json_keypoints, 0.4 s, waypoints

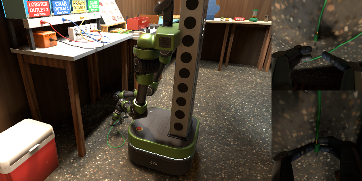R 471 -221 54, 11 3 -99, 99 -7 11, 6, tips 0 -12 125, 12 10 130, -12 11 130. L 447 -67 81, 14 -20 -97, 47 88 -11, 22, tips 0 20 129, 12 -19 131, -12 -19 131. Base. Camera -285 1239 1108, 35 -84 -42, -92 -39 1
{"right": {"points": [457.9, -224.5, 173.7, 458.0, -220.5, 53.0, 484.0, -222.3, 55.8], "thumb": [0.0, -12.5, 125.3], "index": [11.5, 10.3, 130.3], "middle": [-11.5, 11.4, 130.2]}, "left": {"points": [430.7, -43.1, 197.5, 457.4, -48.7, 78.7, 437.6, -85.8, 83.5], "thumb": [0.0, 20.3, 129.4], "index": [11.5, -19.2, 130.6], "middle": [-11.5, -18.9, 130.7]}, "base": [0.0, 0.0, 0.000]}

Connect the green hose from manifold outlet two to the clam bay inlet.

{"right": {"points": [478.8, -221.8, 175.5, 481.9, -218.1, 55.2, 501.7, -220.1, 57.3], "thumb": [0.0, 0.3, 117.6], "index": [11.5, -2.9, 122.0], "middle": [-11.5, -2.6, 121.7]}, "left": {"points": [421.0, -50.6, 161.4, 446.0, -57.1, 42.3, 423.2, -92.1, 46.9], "thumb": [0.0, 20.5, 129.4], "index": [11.5, -18.7, 130.2], "middle": [-11.5, -18.8, 130.4]}, "base": [0.0, 0.3, 0.000]}
